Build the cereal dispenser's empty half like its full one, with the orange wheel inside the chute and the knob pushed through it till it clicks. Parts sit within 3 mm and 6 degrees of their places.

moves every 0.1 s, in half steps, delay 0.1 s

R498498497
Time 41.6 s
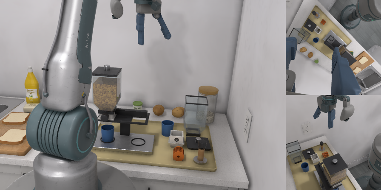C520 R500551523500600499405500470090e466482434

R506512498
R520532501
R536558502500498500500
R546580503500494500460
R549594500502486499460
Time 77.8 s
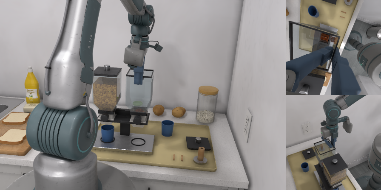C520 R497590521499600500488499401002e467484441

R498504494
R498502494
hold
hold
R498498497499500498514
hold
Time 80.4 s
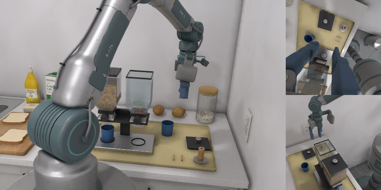C520 R545607521499600499491499400042e493499454

R552592530
R548594530
R548596530503498498500
R545596530
R542596529
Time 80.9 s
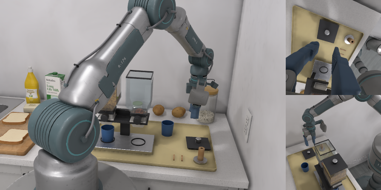C520 R559632529499600500492500400042e506518467

R533588526501498497500
R526576521
R513556513
R506538505
R501516502
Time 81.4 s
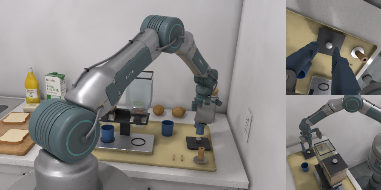C520 R565650534500600499493499400042e513532473

R499504498
hold
hold
R498514497
R497530495
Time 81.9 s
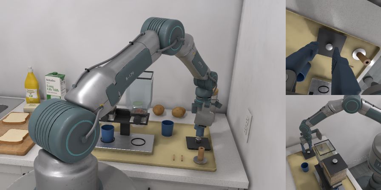C520 R565652534500600500493500400042e513534474

R497538495499500503500
R498532497
R498526497500500500500
R500516500502500499460
R498506501502500499460
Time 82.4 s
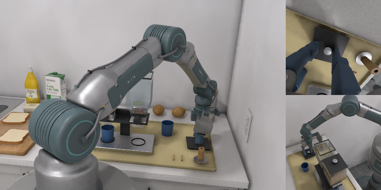C520 R565661534499600500493500400042e515540476

R498500501500500500460
hold
R499496498500500500474
hold
hold
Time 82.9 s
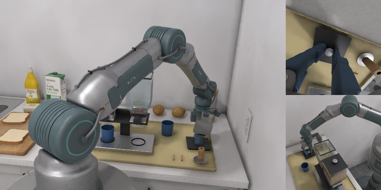C520 R565661535499600500493500400023e515540476

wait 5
R499496498
hold
hold
hold
R498476497
R496452501
R485428517
R473416535
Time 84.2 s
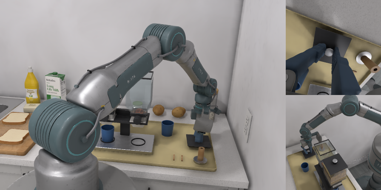C520 R565655535499600500493500400023e513536475

R463408549
R460406554
R456406557500502500500
R454408556
R452408554
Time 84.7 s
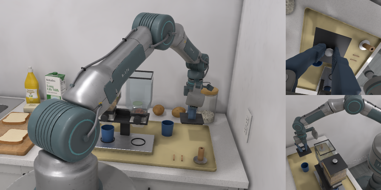C520 R555632550500600499492499400023e504530478

R450408551
R448406548
R447406543503502501500
R444406538
R439406532
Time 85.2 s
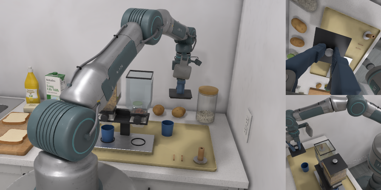C520 R542608564500600500491500400023e496527481

R435404522
R432404510500502500500
R429408493
R427412475
R423422456
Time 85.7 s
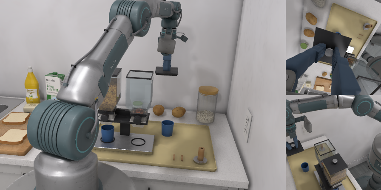C520 R525584568500600500490500400023e485517479

R424434438500502500500
R426448424
R430460412
R434476404
R440490403499502503500
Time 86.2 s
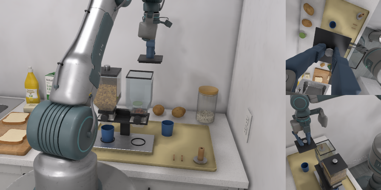C520 R506570550501600501489501401023e472494457

R448504410
R457514423
R472522449
R485524471
R494516487
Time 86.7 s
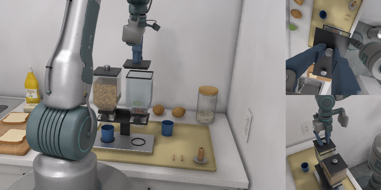C520 R495573531500600501489501401023e466485443

hold
hold
hold
R509500496498500501500
R518506498
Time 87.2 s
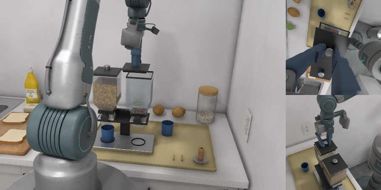C520 R494575531500600500489500401023e467485443

R521510498498500501500
R517510496498500501500
R509512496
R502514496
R498514497
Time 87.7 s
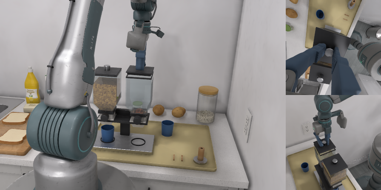C520 R499579531498600499489498401023e469487446

R498514497
R498514497
R501516497
R501512497
hold
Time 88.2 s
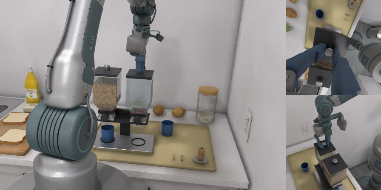C520 R499581531499600499489499401023e469487446

R499504496
R499498496
hold
R499498496
hold
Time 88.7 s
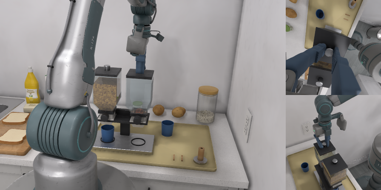C520 R499581531498600499489499401023e469487446

hold
R498498497498500501513
hold
hold
hold
R499496496
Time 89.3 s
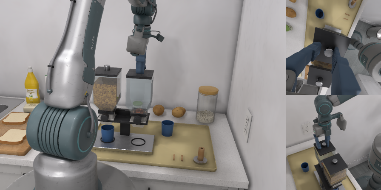C520 R499581531498600498489498401036e469487446

R498492494
R497478492500504500500
R498458494499508503500
R506446498499522513500
R518448502496542527500
R533462506493556536540
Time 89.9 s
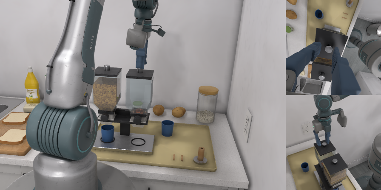C520 R499573530492600499477497403036e472487446

R543478509493562539540
R547494512490566538540
R546504510487566538526
R544512511486564539500
R543518514486564539500
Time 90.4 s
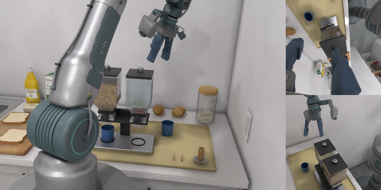C520 R511570534459591505432473432078e488496453

R541526513483564539500
R538530513480564538500
R535532512478564539500
R533536513478564539500
R531540513477562540500
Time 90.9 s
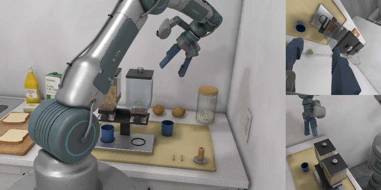C520 R522578538436574521423438486078e503506456

R528542512475562541500
R527544511476560543500
R527548511476560543500
R525550512475560544500
R521550512475560544500
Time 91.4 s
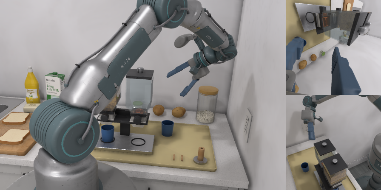C520 R530591542429554545460416538078e513513456

R520554511475558544500
R520554511476556546500
R520558511476556546500
R518560509475556549500
R514562510476556550500
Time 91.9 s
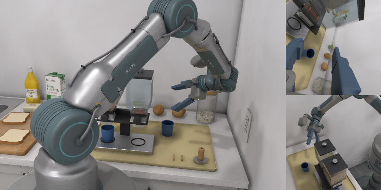C520 R536606546440539570524425562078e519519455

R515562511478556549500
R514566510480556548500
R512568511481554550500
R511572512482554551500
R511574512485554552500
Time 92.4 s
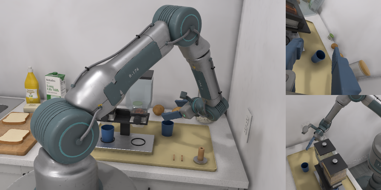C520 R540624549464530588581463546078e522526459

R508572512487552548500
R506564513488546542500
R502548513492536534500
R501532509496526522500
R499516506498514511500
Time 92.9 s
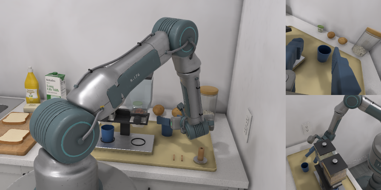C520 R542641553490530595599502510078e521534467

R498504501499506506500
hold
hold
hold
R496510508
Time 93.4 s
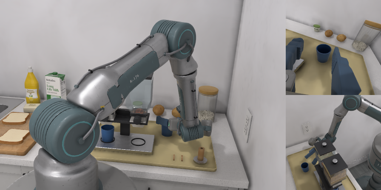C520 R542643554493531595600506506078e520535468

R492524517501500497500
R493538525
R494540526
R496538527
R495530528
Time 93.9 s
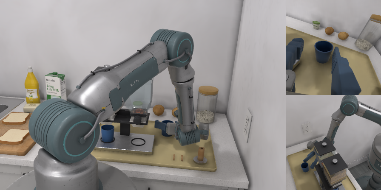C520 R541652561493531595600505506078e520544473

R495520528
R495512528
R496504522
R495502513500500500460
R495498506500500500460
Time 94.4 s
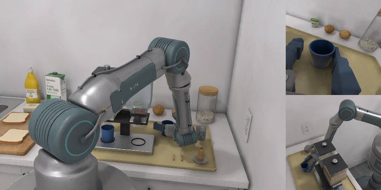C520 R540657568493531595600505506078e519550477

R496498501500500500460
R496496498500500500460
R498496497500500500490
R498496497500500500490
R499496496500500500490
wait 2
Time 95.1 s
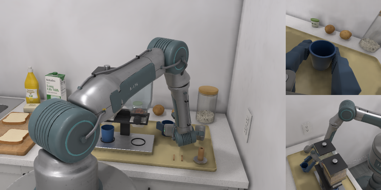C520 R540657568493531595600505506059e518549477

hold
R499480498
R495462493500496500500
R488448472500480500500
R484448445500462500500
R487460424500450500500
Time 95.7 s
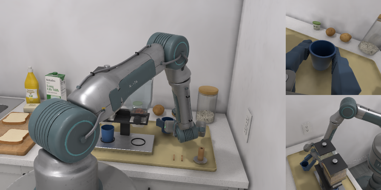C520 R538649565484531594599505515059e521542472

R489474413500444500500
R491484412501444502500
R486492413501444502500
R469500419500442500500
R447504430498444501500
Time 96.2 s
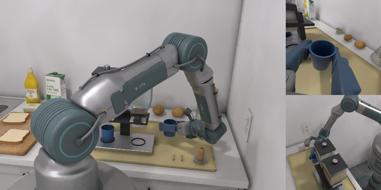C520 R535644543442531576580505559059e531545462

R422512449498456501500
R404516469500468500500
R406516487500482500500
R424512499
R449508503
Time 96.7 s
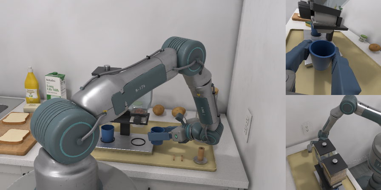C520 R514648535423531555560506580059e526546468

R467504505
R483500504
R493498500
hold
hold
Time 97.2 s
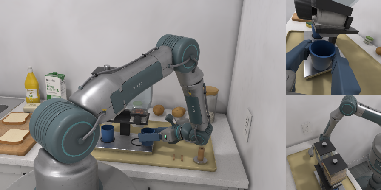C520 R508649536423531555559506580059e525546469

R481496508
R464496518
R455496523
R460496520
R471500515
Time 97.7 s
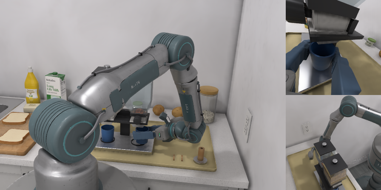C520 R501649541422531555559506580059e521545473

R480506509
R489512502501500502500
R497512499
R499506498
hold
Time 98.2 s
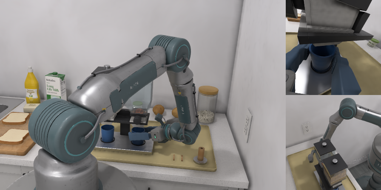C520 R498652543422530555559506580059e519547475

hold
R499496496502500499513
hold
R499498498500500500500
hold
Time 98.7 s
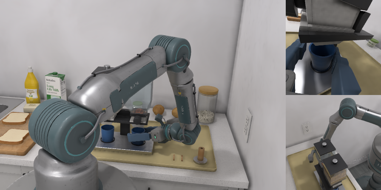C520 R498652543422530555559505580072e519547475

R499498498
R503496498
R513492494
R523488484
R534484475
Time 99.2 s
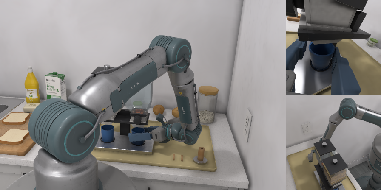C520 R501651542422530555559506580072e521547474

R541480467
R544480465500500500518
R542480466
R537482472
R527486479
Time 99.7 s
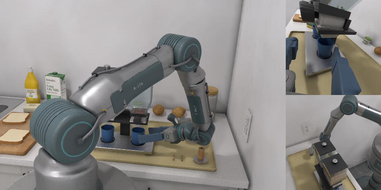C520 R512647534422530556560506580090e526545467

R514490485
R504494492
hold
hold
hold
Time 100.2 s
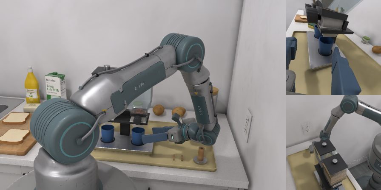C520 R514646532422530555559506580090e527544466

hold
hold
hold
hold
hold
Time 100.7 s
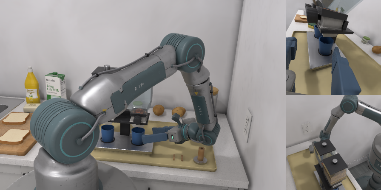C520 R514646532422530555559506580090e527544466

done
